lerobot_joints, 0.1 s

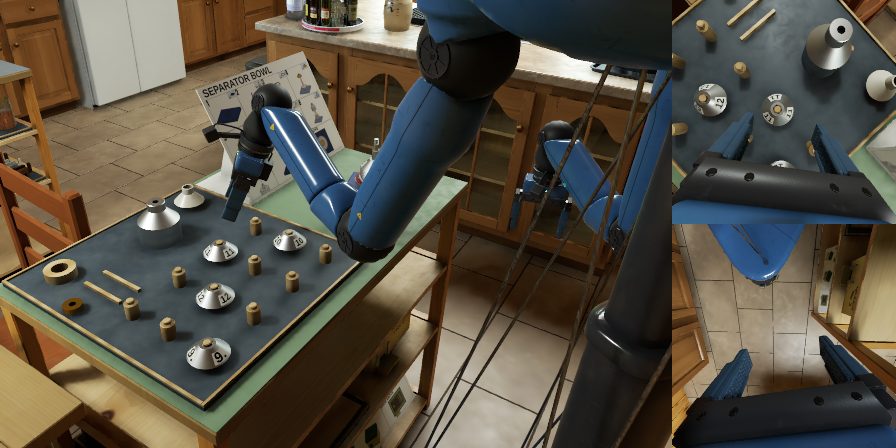R joints 17 -9 115 0 -107 31, 360 -302 879, -2 1 -100, 75 66 -1, 94. L joints 9 20 101 -22 -108 -131, 549 371 1008, 11 38 -92, 92 -38 -4, 81. Torso joints 750. Base. Camera -429 647 1579, 75 -40 -53, -45 -89 2
{"right_j1.pos": 17.3, "right_j2.pos": -8.6, "right_j3.pos": 114.7, "right_j4.pos": 0.1, "right_j5.pos": -107.3, "right_j6.pos": 31.3, "right_grip.pos": 100, "left_j1.pos": 9.0, "left_j2.pos": 19.5, "left_j3.pos": 100.8, "left_j4.pos": -22.4, "left_j5.pos": -108.3, "left_j6.pos": -131.3, "left_grip.pos": 87, "t1.pos": 749.6, "forward.pos": 0.0, "left.pos": 0.0, "turn_left.pos": 0.0}

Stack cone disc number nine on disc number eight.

{"right_j1.pos": 17.2, "right_j2.pos": -8.6, "right_j3.pos": 114.7, "right_j4.pos": 0.1, "right_j5.pos": -107.3, "right_j6.pos": 31.3, "right_grip.pos": 100, "left_j1.pos": 15.1, "left_j2.pos": 16.4, "left_j3.pos": 104.3, "left_j4.pos": -21.0, "left_j5.pos": -108.5, "left_j6.pos": -133.3, "left_grip.pos": 87, "t1.pos": 749.7, "forward.pos": 0.0, "left.pos": -0.1, "turn_left.pos": 0.0}
